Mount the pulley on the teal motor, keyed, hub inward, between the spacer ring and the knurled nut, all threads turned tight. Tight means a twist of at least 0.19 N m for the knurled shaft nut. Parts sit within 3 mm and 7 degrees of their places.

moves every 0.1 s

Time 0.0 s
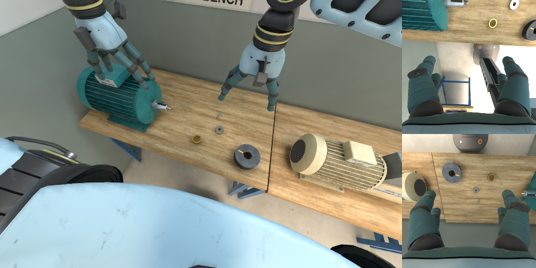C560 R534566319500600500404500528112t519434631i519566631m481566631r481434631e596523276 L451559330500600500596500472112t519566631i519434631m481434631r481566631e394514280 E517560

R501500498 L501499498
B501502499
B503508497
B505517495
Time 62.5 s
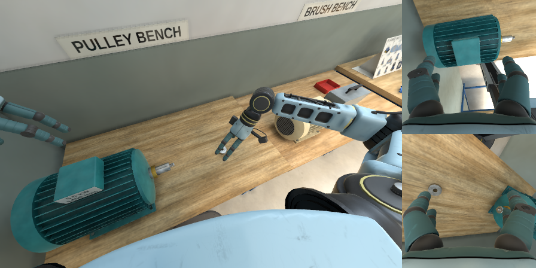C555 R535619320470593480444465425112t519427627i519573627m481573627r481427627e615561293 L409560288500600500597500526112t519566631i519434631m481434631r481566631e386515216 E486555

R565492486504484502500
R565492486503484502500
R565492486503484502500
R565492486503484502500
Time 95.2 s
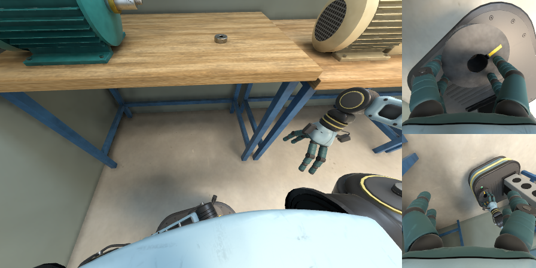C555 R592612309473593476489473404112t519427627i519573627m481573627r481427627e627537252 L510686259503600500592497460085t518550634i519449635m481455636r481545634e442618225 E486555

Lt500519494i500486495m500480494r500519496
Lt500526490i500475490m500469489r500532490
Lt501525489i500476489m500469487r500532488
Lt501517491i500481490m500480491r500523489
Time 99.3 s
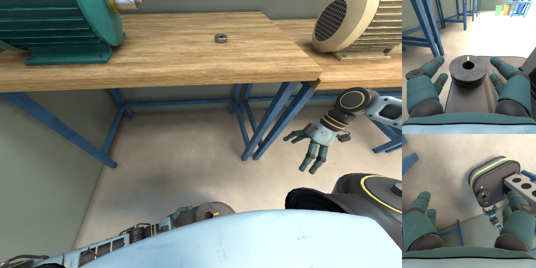C555 R592612309473593476489473404112t519427627i519573627m481573627r481427627e627537252 L492674256594521527527501404078t519544631i519450631m481450631r481549631e400601221 E486555

Lt500495500i500504500m500504500r500496500
Lt500495500i500504500m500504500r500496500
Lt500495500i500504500m500505500r500496500
Lt500495500i500504500r500495500
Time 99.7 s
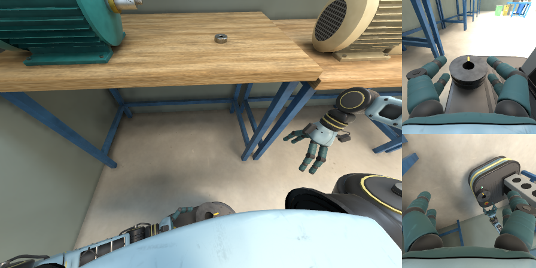C555 R592612309473593476489473404112t519427627i519573627m481573627r481427627e627537252 L493674256594521527527501404068t519538631i519454631m481455631r481545631e400601221 E486555

Lt500495500i500504500m500505500r500495500
Lt500495500i500504500m500505500r500495500
Lt500495500i500504500m500505500r500495500
Lt500495500i500504500m500505500r500495500
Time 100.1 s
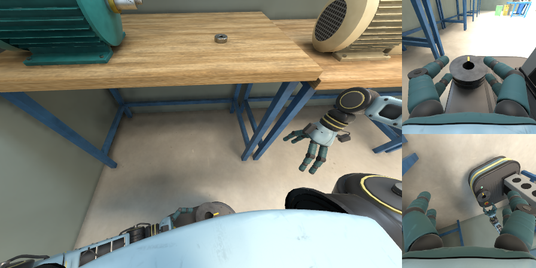C555 R592612309473593476489473404112t519427627i519573627m481573627r481427627e627537252 L492674256594521527527501404058t519532631i519458631m481460631r481540631e400601221 E486555

Lt500495500i500504500m500505500r500495500
Lt500495500i500505500m500505500r500495500
Lt500495500m500505500r500495500
Lt500495500i500505500m500505500r500495500
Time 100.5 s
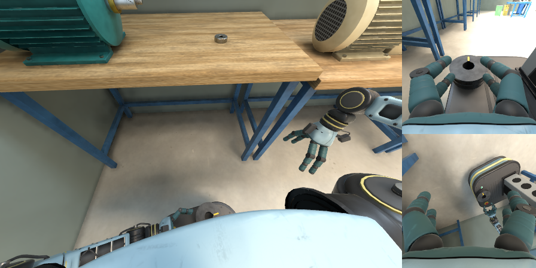C555 R592612309473593476489473404112t519427627i519573627m481573627r481427627e627537252 L492674256594521527527501404047t519526631i519463631m481465631r481535631e400601221 E486555

R499500499500501499500 Lt500495500i500505500m500505500r500495500
R499501500499503498500 Lt500495500i500505500m500505500r500495500
R499504500498506497500 Lt500495500i500505500m500505500r500495500
R498507501497509495500 Lt500495500i500505500m500505500r500495500
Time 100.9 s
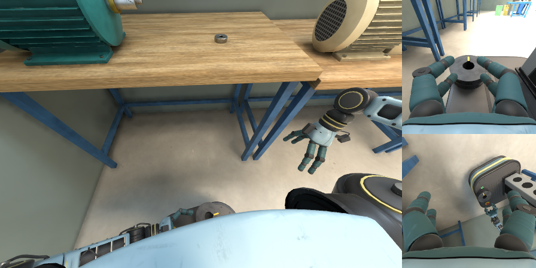C555 R592613309474594476486472405112t519427627i519573627m481573627r481427627e627537253 L492674257594521527527501404036t519520631i519468631m481470631r481530631e400601221 E486555

R498510501496513493500 Lt500495500i500506500m500505500r500495500
R497513501495517491500 Lt500495500i500506500m500506500r500494500
R496516501495520489500e499499515 Lt500495500i500506500m500506500r500494500
R495519502494523487500e499498518 Lt500495500i500506500m500506500r500494500
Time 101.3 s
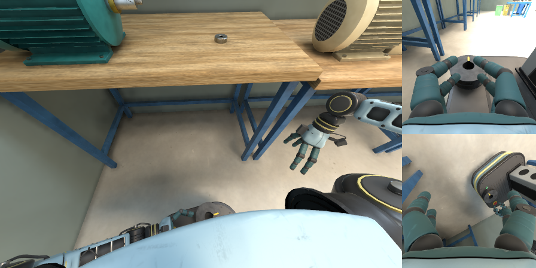C555 R591617310479595475466469411112t519427627i519573627m481573627r481427627e627538256 L492674256594521527527501404024t519514631i519474632m481476631r481524631e400601221 E486555

R493522501494527486500 Lt500495500i500506500m500506500r500494500
R491525500495530486500 Lt500495500i500506500m500506500r500494500
R488528499495533485500 Lt500495500i500506500m500506500r500494500
R486530498496536485500e498509522 Lt500495500i500506500m500506500r500494500
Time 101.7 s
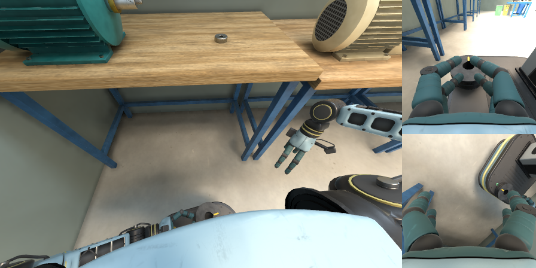C555 R589626310486596475433472431112t519427627i519573627m481573627r481427627e626539263 L493674256594521527527501404012t519508631i519480631m481483631r481517631e400601221 E486555

R484532496496539485500e498510521 Lt500496500i500506500m500506500r500494500
R481534494497541486500e497512521 Li500506500m500506500r500494500
R478536491497543487500e497515520 Li500506500m500506500r500494500
R475537488497546488500 Li500506500m500506500r500494500
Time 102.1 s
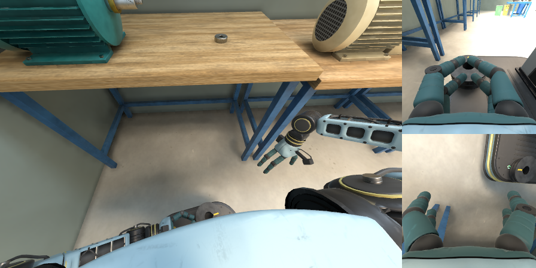C555 R583638309491597475405485473112t519427627i519573627m481573627r481427627e626544270 L493674256594521527527501404001t519505631i519487632m481489631r481511631e400601221 E486555

R472537484497548490500 Li500506500m500506500r500494500
R470537480496550491500 Li500506500m500505500r500495500
R467535477495551492500 Li500504499m500502499r500498499
R465533474494553493500 Lt500494497i500510495m500510495r500490495
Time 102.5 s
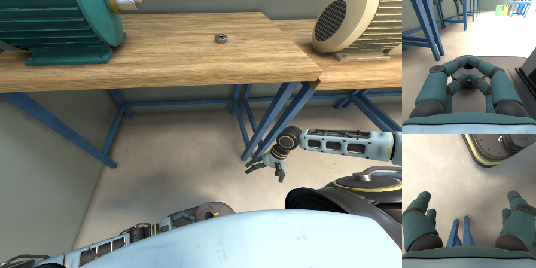C555 R572652302489597476405497532112t519427627i519573627m481573627r481427627e624553275 L493674256594521527527501404000t519505631i519491632m481493632r481507632e400601221 E486555

R464531471493554495500e496526503 Lt500492496i500511494m500512494r500488494
R463528469492555496500e497528498 Lt500496498i500505497m500506497r500494497
R463525467490555497500e497529494 Li500505498
R463522467488555498500e497528491 Lt500497499i500505498m500505498r500495498
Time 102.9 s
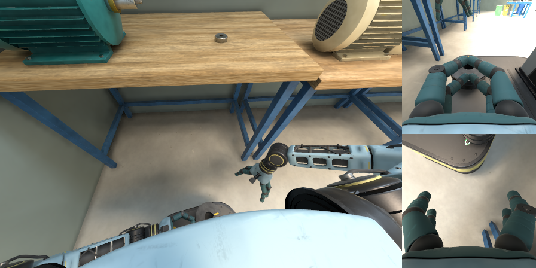C555 R559662292479595477445508583112t519427627i519573627m481574627r481427627e623562275 L493674256594521527527501404000t519504631i519492631m481494631r481506631e400601221 E486555

R464519466486555499500e496526490 Li500505498
R465515466485554499500e497524486 Lm500505498
R467511467483552500500e497522484 Lt500497499r500495498
R469508469482550500500e498520482
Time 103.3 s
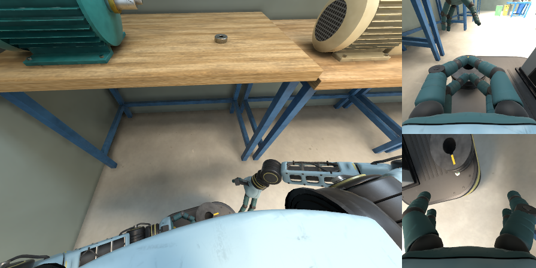C555 R547668280466592479506525597112t519427627i519573627m481574627r481427627e622571271 L493674256594521527527501404000t519504631i519492631m481494631r481506631e400601221 E486555

R471506471482547500500e498518481
R474503472482544500500 Li500504498m500504498
R477502475482540501500 Lt500498499r500496498
R480500478483537501500
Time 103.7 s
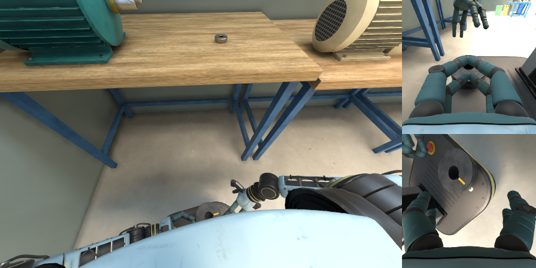C555 R537670270455587480554544572112t519427627i519573627m481573627r481427627e621577265 L493674257594521527527501404000t519504631i519492631m481494631r481506631e400601222 E486555

R483500481484533501500
R485499483485529501500
R488499486487524500500
R491498489490519500500 Lm500504498r500496498
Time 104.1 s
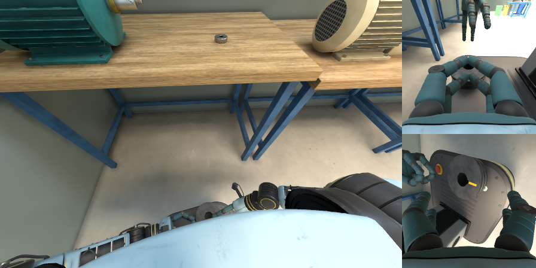C555 R532670264447583483574555538112t519427627i519573627m481573627r481427627e621580259 L493674257594521527527501404000t519504631i519492631m481494631r481506631e400601222 E486555

R493498492492514500500
R496499494495510501500
R497499497
R499500498499502500500
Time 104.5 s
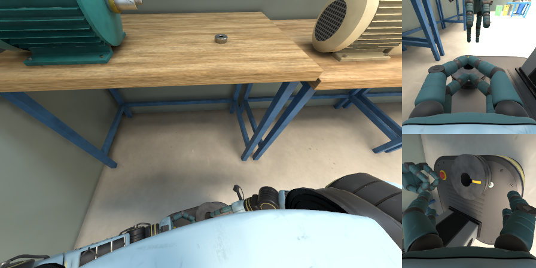C555 R530670262445582484578558523112t519427627i519573627m481573627r481427627e621581256 L493674257594521527527501404000t519504631i519492631m481494631r481506631e400601222 E486555

hold
Li500504498
hold
hold
Rt500508504i500490504m500488504r500513504 L508507502m500503498
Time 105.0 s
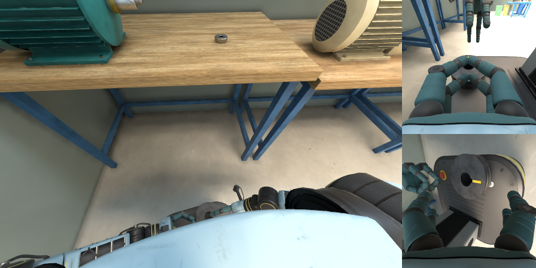C555 R530670262445582484579557523112t519427627i519573627m481573627r481427627e621581256 L493674257594521527527501404000t519504631i519491631m481494631r481506631e400601222 E486555

L515514505r500497498
Rt500508504i500491504m500489504 L519519507499501499500
Rt500512502i500489502m500488502r500512501 L516519506
Rt500514501i500486501m500486501r500513500 L510517503
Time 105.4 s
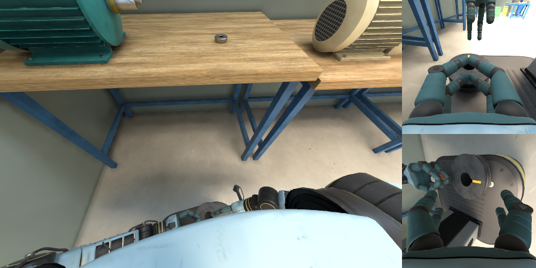C555 R530670262445582484579557523105t519440631i519561631m481559631r481442631e621581256 L498680259594520526527499404000t519504631i519491631m481493630r481507630e406606224 E486555

Rt500512500i500487500r500512500 L505513501t500499499
Rt500511500i500488500m500489500r500512500
Rt500511500i500489500m500489500r500511500 L500503500
Rt500510500i500495500m500491500r500505500 L498503499
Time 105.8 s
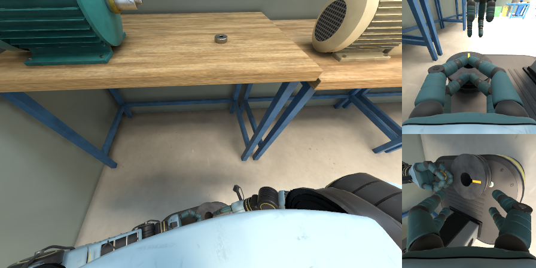C555 R530670262445582484579557523076t519455631i519547631m481546631r481456631e621581256 L499682259595520526526499404000t519505631i519492631m481494630r481507630e409608225 E486555

Rt500504500i500495500m500496500r500505500 L497504499t500498499
Rt500499500i500499500m500501500r500501500 L495505498
Rt500503500i500492500m500494500r500508500 L493506498
Rt500502500i500496500m500498500r500502500 L491507497
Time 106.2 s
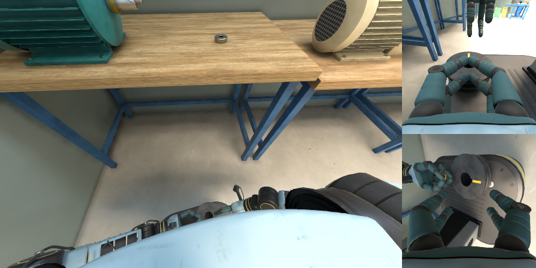C555 R530670262445582484579557523068t519458631i519542631m481542632r481460631e620581256 L499682259595519526526499404000t519505630i519492631m481494630r481507630e409608225 E486555

R499500500t500505500i500494500m500494500r500507500 L490508497
R497503499t500500499i500500499m500500499r500498500 L489510497
R495506499t500499500i500501500 L489512497
R493509498 L489513496
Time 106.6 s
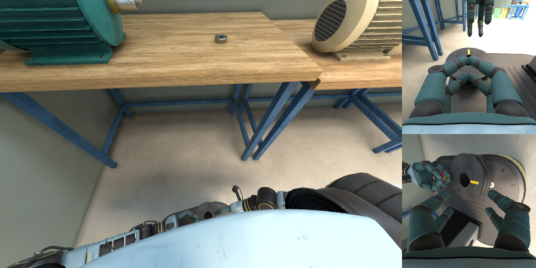C555 R529671262445582484579557523065t519459631i519540631m481540631r481460631e620582255 L496683258595519526526499404000t519505630i519492631m481493630r481506630e409608225 E486555

R492510498500501500500m500501500 L491512496i500503498
R493510498 L493510497
R493509498 L494508498
L496507498m500503499
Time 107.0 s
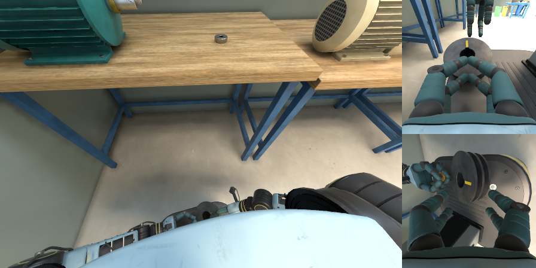C555 R526675261445582484579558522067t519458631i519541631m481541631r481459631e617586253 L493686258595520526527499404000t519505630i519491630m481493630r481506630e409608225 E486555

R498503499501500500500 L497505498r500499500
L499502499r500498499
R500500500
hold
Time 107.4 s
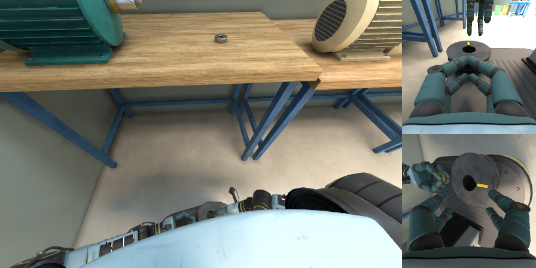C555 R526675261445582485579557522067t519458631i519541631m481541631r481459631e617587252 L493687257594520526527499404000t519505630i519491630m481493630r481506630e410609225 E486555

hold
hold
R505499502 L500490499
R509499504500499500500 L501480500
R509499504t500501500 L507476501
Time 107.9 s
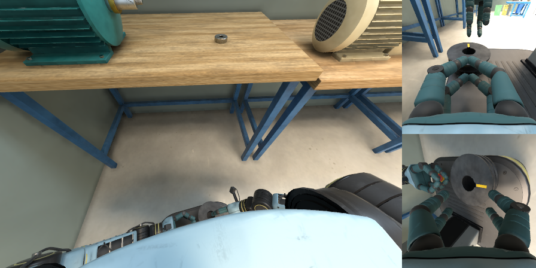C555 R527675262445582485579557522067t519458631i519541631m481541631r481459631e618586253 L493684257594521526527499404000t519505630i519491630m481493630r481506630e408607224 E486555

L514478504500499500500i500504499r500497499
R501500500 L523487506
L527495507
L524503506501499499500m500504499
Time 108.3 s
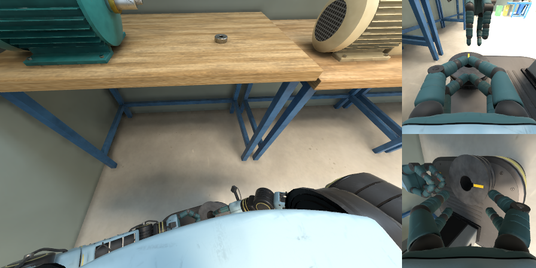C555 R528675263445582484579558523066t519459631i519541631m481541631r481459631e618585254 L500679259594521527527499404000t519505630i519492630m481493630r481506630e407607224 E486555

L515507504
L507509502
L502510500
L500510499
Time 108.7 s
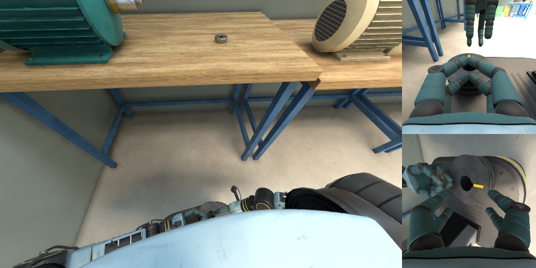C555 R528675263445582484579557523066t519459631i519541631m481541631r481459631e618585254 L504682261594520527528500404000t519505630i519492630m481493631r481506630e411609225 E486555

L500509499
L499509499
L499509499499500502500
hold
hold
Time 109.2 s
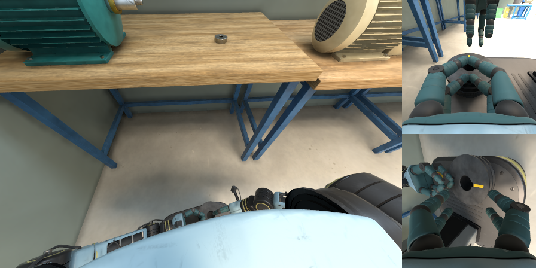C555 R528675263445582484579557523066t519459631i519541631m481541631r481459631e618585254 L504682261594519528528500404000t519505630i519492630m481494630r481507630e412610226 E486555

Lm500502499r500497499
hold
L498508499
L497508498
L496507498r500498499
L494507498
L493507497
L491507497
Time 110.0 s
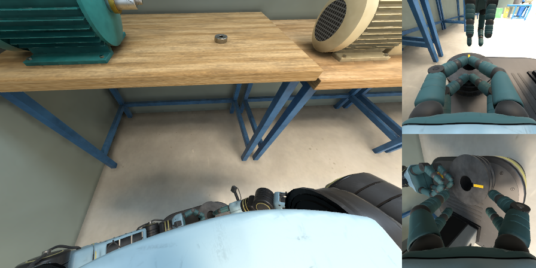C555 R528675263445582484579558523066t519459631i519541631m481541631r481459631e618585254 L503682261594519527528500404000t519505630i519492630m481493630r481507630e412610226 E486555

L490508497
L490508497
L491508497
L492508497
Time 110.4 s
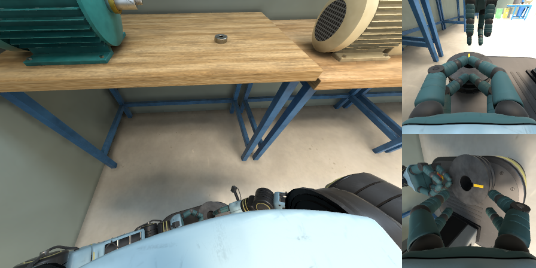C555 R528675263445582484579557523066t519459631i519541631m481541631r481459631e618585254 L502682260594518527528500404000t519505630i519492630m481493630r481507630e411609225 E486555

Lr500497499
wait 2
L495509498
L496511498
hold
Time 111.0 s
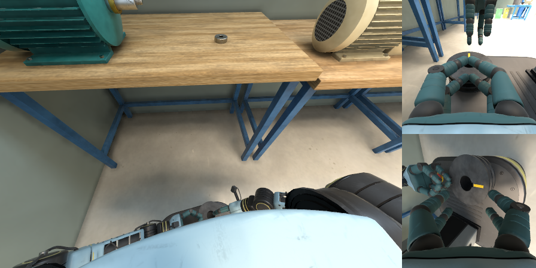C555 R528675263445582484579557523066t519459631i519541631m481541631r481459631e618585254 L501682260594518527528500404000t519505630i519492630m481493630r481507630e411609225 E486555

L496512498m500503499
L495513498
hold
L494513498
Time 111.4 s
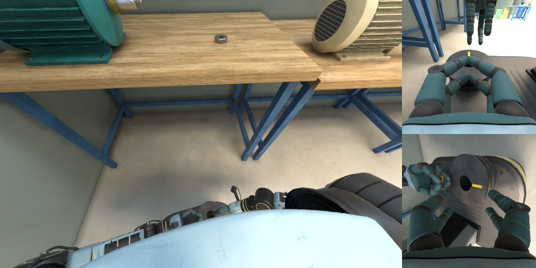C555 R528675263445582484579558523066t519459631i519541631m481541631r481459631e618585254 L501683260594518528528500404000t519505630i519492630m481493630r481506630e411609225 E486555

hold
hold
hold
hold
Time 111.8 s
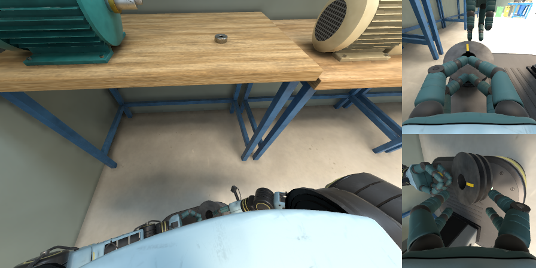C555 R528675263445582484579557523066t519459631i519541631m481541631r481459631e618585254 L500685260594520528528500404000t519505630i519492630m481493630r481505629e412610225 E486555

hold
hold
hold
hold
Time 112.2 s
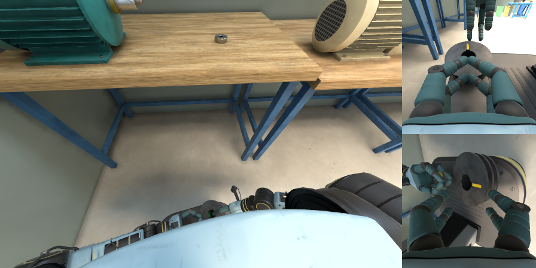C555 R528675263445582484579558523066t519459631i519541631m481541631r481459631e618585254 L500685260594520527528500404000t519505630i519492630m481493630r481505629e412610225 E486555

Lm500503498
hold
Lr500498499
Lm500503499
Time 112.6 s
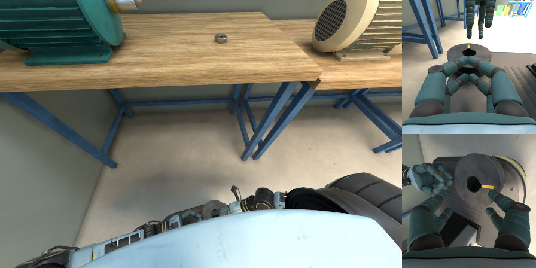C555 R528675263445582484579558523066t519459631i519541631m481541631r481459631e618585254 L500686259594521527528500404000t519505630i519492630m481493630r481506630e412610225 E486555

R502501499499499502500 L500495499
R507502501498498505500 L500486499
R514504503497497508500 L505480501500499500500
R521506507496496512500 L514482503500498500500
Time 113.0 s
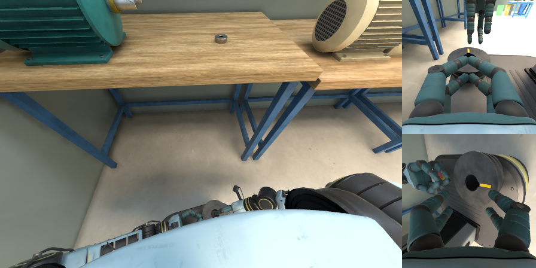C555 R531676263440577480574563523066t519459631i519541631m481541631r481459631e619583257 L501681260594521528529499404000t519505630i519492630m481493630r481506630e409608224 E486555

R524512509496497514500e502493518 L522489504500497500500
R520520510496498515500e495508504 L524498504501496499500
R512526507496500515500e488523489 L520505504
R504528504497500514500 L511510502500498500500
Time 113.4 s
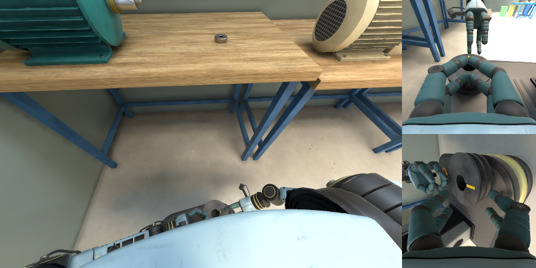C555 R537683266428565475561576521066t519459631i519541631m481541631r481459631e618584260 L508680261593520532532500405000t519505630i519492630m481493630r481506630e412610223 E486555

R499527500498500511500 L504511501
R497523499499500506500 L500512500
R496516498 L499511499r500497499
R498509499 Lm500503499
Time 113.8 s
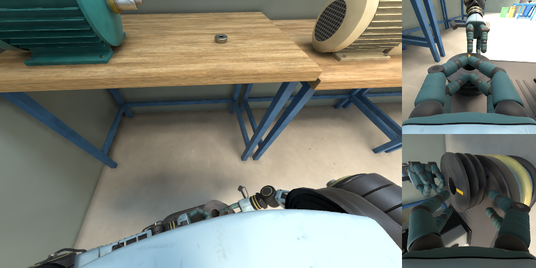C555 R536690266423558473555581519066t519459631i519541631m481541631r481459631e612594255 L509682262593519532533500405000t519505630i519492630m481493630r481506630e415612224 E486555

R499504499 L497511498
R498501499 L496511498
R497499499 L495511497
R495499498 L493512497
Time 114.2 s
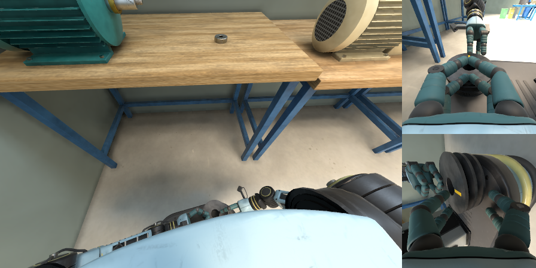C555 R536691266423559474555581520066t519459631i519541631m481541631r481459631e611595255 L509682262593518532533500405000t519505630i519492630m481493630r481506630e416612224 E486555

R494499498 L492512497r500498499
R492499497 L491513496
R490499497 L491513496
R489499496 L491513496
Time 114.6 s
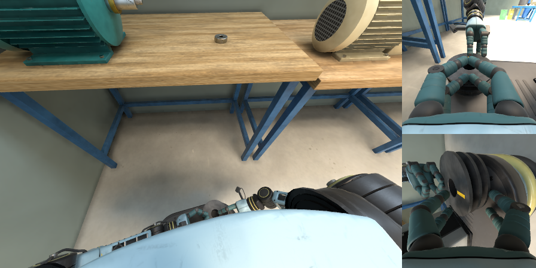C555 R533691265423559474555581520068t519459631i519544631m481541631r481459631e611595255 L508682262593517532533500405000t519505630i519492630m481493630r481506630e416612224 E486555

R488499496 Li500503499
R489499496i500496500
R491499497i500494500
R495499498
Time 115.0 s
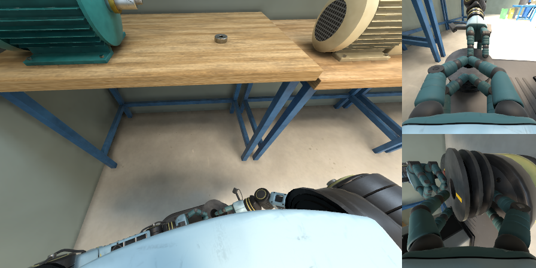C555 R530691263423559474555581520066t519459631i519541631m481541631r481459631e610596255 L507683261593518532533500406000t519505630i519491631m481492630r481505629e415612224 E486555

Ri500499500 L497510497499500503500
hold
hold
hold
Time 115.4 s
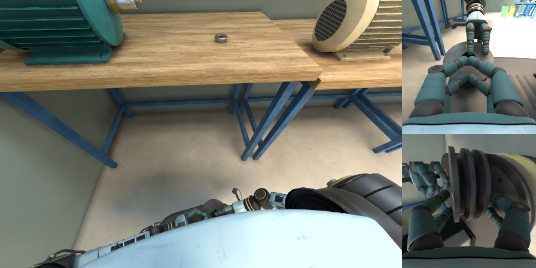C555 R529690263423559474555581520065t519459631i519541631m481541631r481459631e610596255 L506684261593520532533500406000t519505630i519491631m481492630r481505629e415612223 E486555

L500504499
hold
hold
hold
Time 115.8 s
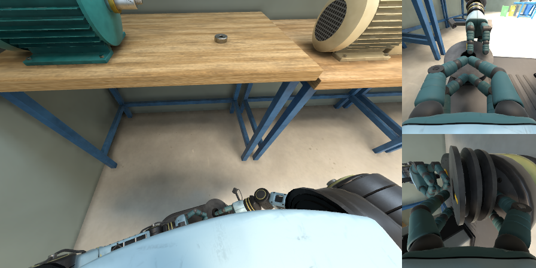C555 R529690263423559474555581519069t519459631i519544631m481541631r481459631e610596255 L506685261593520532533500406000t519505630i519491631m481492630r481505629e416612223 E486555

Ri500496500
hold
Ri500493501
Ri500492501
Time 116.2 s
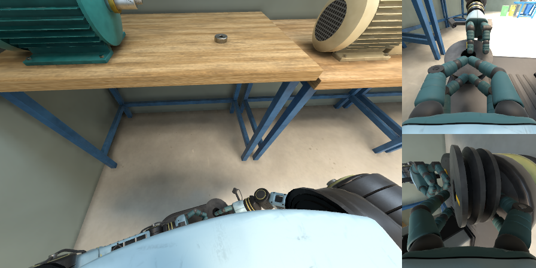C555 R529690263423559474555581519071t519459631i519547631m481541631r481459631e610596255 L506685261592520532533500406000t519505630i519491631m481492630r481505629e416612224 E486555

Ri500490501 Li500504498
Ri500489500
Ri500487500 Lm500503499
Ri500486500
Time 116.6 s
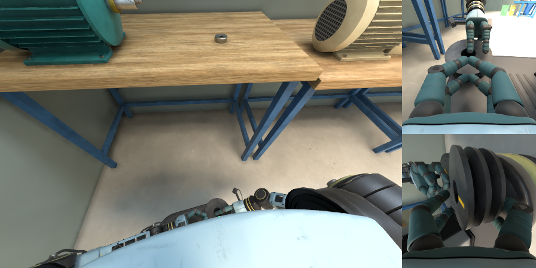C555 R530691263423559474555581519073t519459631i519549631m481541631r481459631e610596255 L506685261592521532533500406000t519505630i519492630m481493630r481506629e416612223 E486555

Ri500483500
Ri500482500
Ri500480500
R500498500i500479499
R501498501i500478499
R504498502i500477499
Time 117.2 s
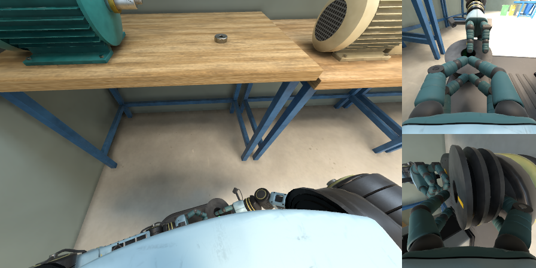C555 R530691263423559473556581519072t519459631i519548631m481541631r481459631e610596255 L506686261592521532533500406000t519505630i519492630m481492630r481506629e416612223 E486555

R506498502i500476498
R507498502i500476498 Lm500504499
R506498502i500476497 Li500503499
Ri500478498
